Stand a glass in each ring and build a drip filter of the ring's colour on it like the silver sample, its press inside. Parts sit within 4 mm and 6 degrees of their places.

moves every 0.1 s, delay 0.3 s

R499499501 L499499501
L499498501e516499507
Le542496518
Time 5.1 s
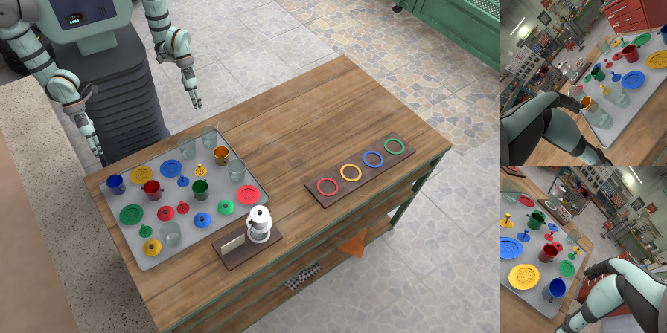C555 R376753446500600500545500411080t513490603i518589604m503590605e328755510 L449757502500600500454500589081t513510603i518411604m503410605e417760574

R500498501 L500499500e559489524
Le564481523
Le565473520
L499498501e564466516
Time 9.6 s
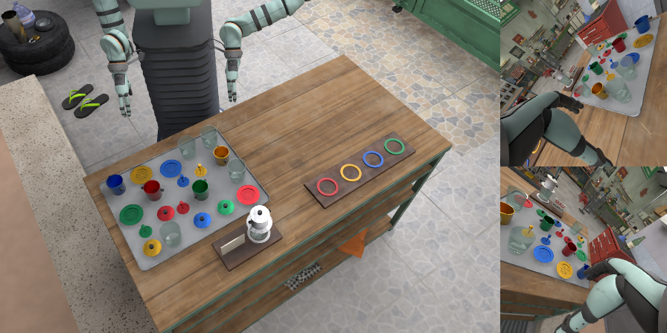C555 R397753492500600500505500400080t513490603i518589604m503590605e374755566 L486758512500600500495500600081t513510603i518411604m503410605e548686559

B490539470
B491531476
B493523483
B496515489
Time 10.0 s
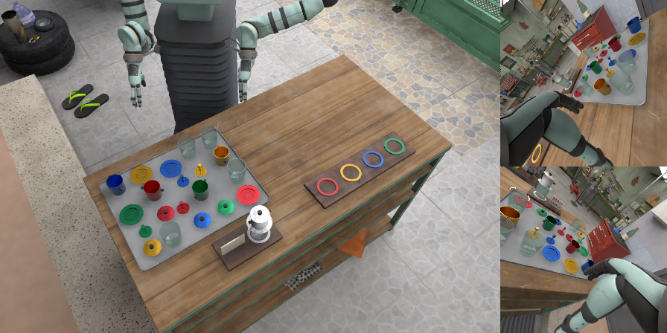C555 R406753502500600500493500400080t513490603i518589604m503590605e393756579 L497757511500600500507500600081t513510603i518411604m503410605e564686551

hold
hold
hold
hold
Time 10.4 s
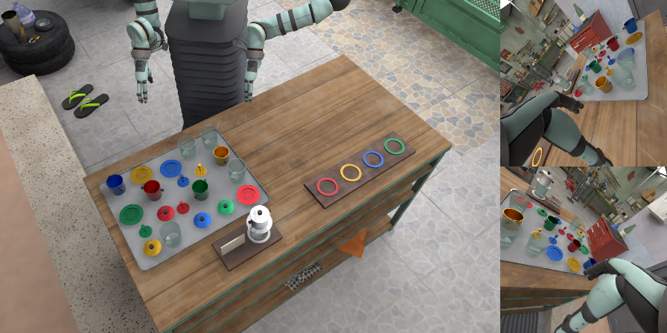C555 R410753506500600500488500401080t513490603i518589604m503590605e402756585 L501758511500600500512500599081t513510603i518411604m503410605e572686547

hold
hold
hold
hold
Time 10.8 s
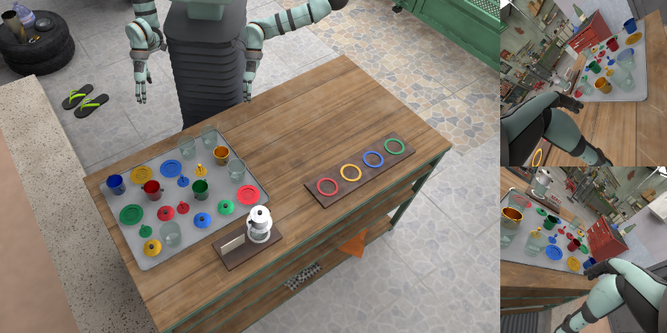C555 R409753505500600500488500401080t513490603i518589604m503590605e402756585 L500757511500600500512500599081t513510603i518411604m503410605e572686547

hold
hold
R495499502500501500500 L498495500
R489498504500502500500e487501501 L494490497500501500500
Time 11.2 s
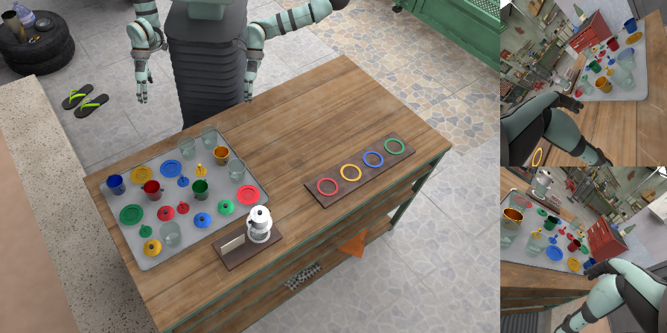C555 R410753506500600500488500401080t513490603i518589604m503590605e402756585 L501758511500600500512500599081t513510603i518411604m503410605e572686547

R476498506499504500500e470502502 L483482489500503500500
R462499508499506500500e456502505 L471475480500504500500
R452500510500508499500e449499507 L460471471500505500500
R448500512501509499500e453497511 L453469465499507500500
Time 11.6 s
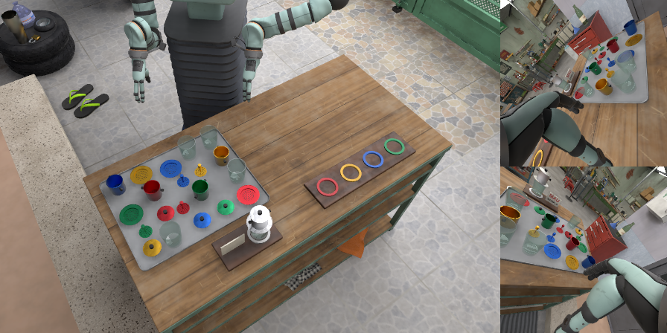C555 R406753506500600500486500401080t513490603i518589604m503590605e400756585 L499755509500600500513500599081t513510603i518411604m503410605e571685546

R447499512500509500500e466497513 L450468464499508500500
R448498512500509500500e476498514 L452469465499507500500
R449498512500509500500 L459476470499506500500
R450498512500508501500 L468483476499505501500
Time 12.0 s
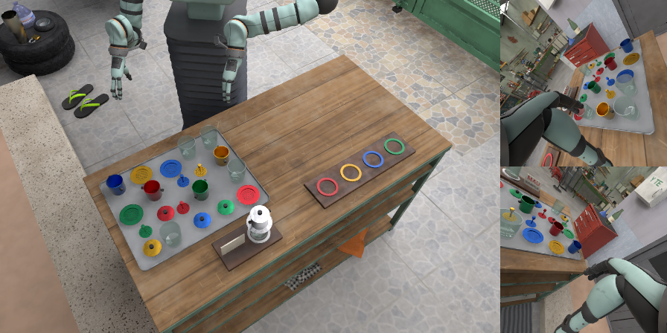C555 R385753510500600500474500403080t513490603i518589604m503590605e380756588 L481743496500600500522500598081t513510603i518411604m503410605e560681535

R453499511500508501500 L481491486499503501500
R459499510500507500500 L492498494
R473498507500505501500
R486498504500503501500
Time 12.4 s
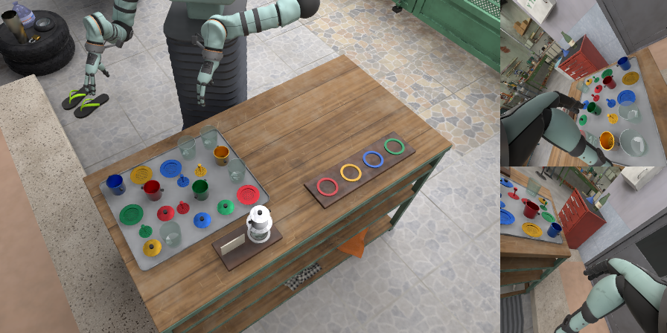C555 R363753515500600500462500407080t513490603i518589604m503590605e370754595 L464734483500600500530500595081t513510603i518411604m503410605e544678525

R495498503 L502499501500501500500
hold
R501499501
hold
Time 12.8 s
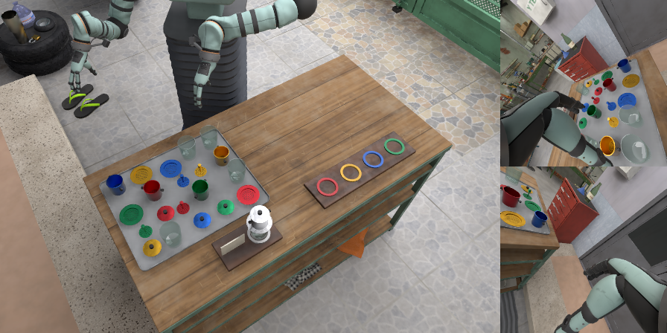C555 R352753518500600500456500410080t513490603i518589604m503590605e365753598 L463734482500600500531500595081t513510603i518411604m503410605e542679524

hold
hold
R501497501 L501498502
L501497502
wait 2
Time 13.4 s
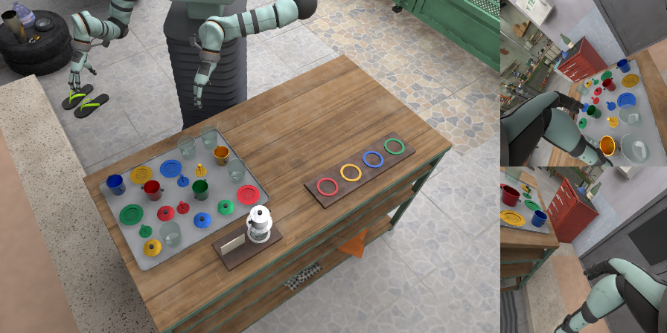C555 R352753518500600500456500410080t513490603i518589604m503590605e365753598 L463734482500600500531500595081t513510603i518411604m503410605e542679524

hold
R501500501 L501500501
R501505501e500506499 L501505501e500510499
R500511501e501514497 L500512501e501520497
R500517501e502522496 L500518501e501527496
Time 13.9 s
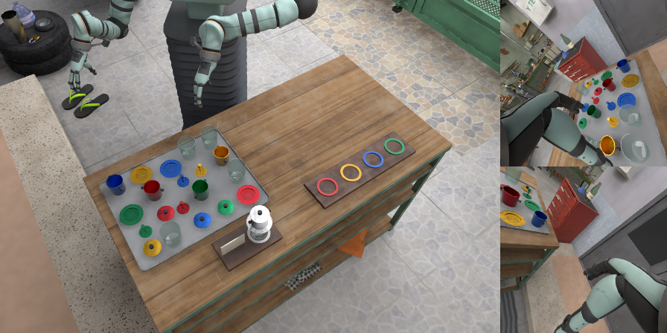C555 R352753518500600500456500410080t513490603i518589604m503590605e365753598 L463734482500600500531500595081t513510603i518411604m503410605e542678524

R501521500e502524497 L500522500e501529495
R501526500501500500500e502525499 L501526500e501531495
R500524501e502524499 L501524501e501530495
R500520502e501523498 L501520501501500500500e501527495
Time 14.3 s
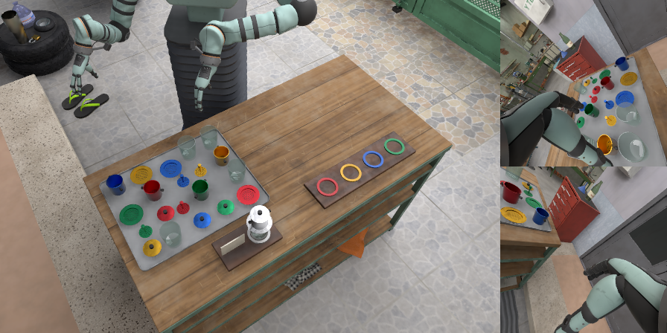C555 R352759518500600500456500410080t513490603i518589604m503590605e365759598 L463740483500600500531500595081t513510603i518411604m503410605e543686523

R500518502e501523498 L500518501e500525494
R500517501e501522496 L500517501e501523494
R501518500e500522496 L501518501e501523494
R501519501e500523497 L500519501e501524494
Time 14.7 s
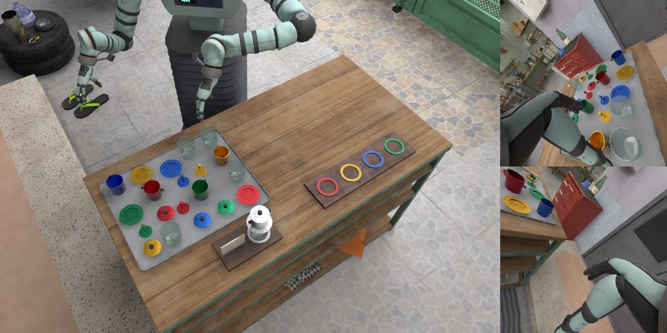C555 R352770518500600501456501410080t513490603i518589604m503590605e366769597 L463751482500600501531499595081t513510603i518411604m503410605e543699521

R500519501e500523496 L500519501e500525493
R500518501e500523495 L500518501e501525493
R501518501e499523496 L500519501e501525493
R501518501e499523496 L501518501e501524493
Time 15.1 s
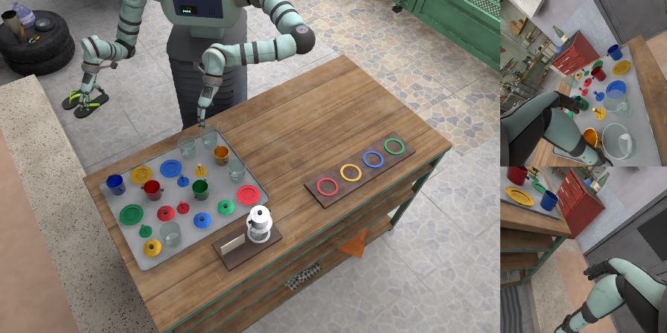C555 R352779518500600501456501410080t513490603i518589604m503590605e366780597 L463760482500600501531499595081t513510603i518411604m503410605e544709518

R500517501e498523495 L501516501e501523492
R500517501e497523495 L500517501e501524492
R500515501e496523495 L500516502499500500500e501524492
R501510501499500500500e494521492 L501510502e501520492
